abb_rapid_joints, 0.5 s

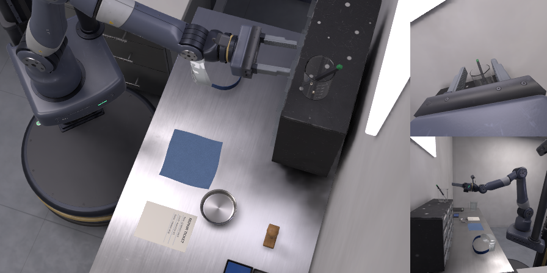R joints -47 26 84 -2 -25 6, 505 490 429, 66 74 10, 75 -66 -7, 59. Torso joints 502. Camera 1061 46 1589, -37 15 -92, 44 90 -3
MoveAbsJ [-47.5,25.9,83.7,-1.6,-25.4,5.7], vmax, fine, tool0;
g_MoveTo 58.7;
Set_torso [501.7];

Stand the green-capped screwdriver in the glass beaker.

MoveAbsJ [-47.5,17.7,93.0,-1.5,-26.5,5.5], vmax, fine, tool0;
g_MoveTo 110.0;
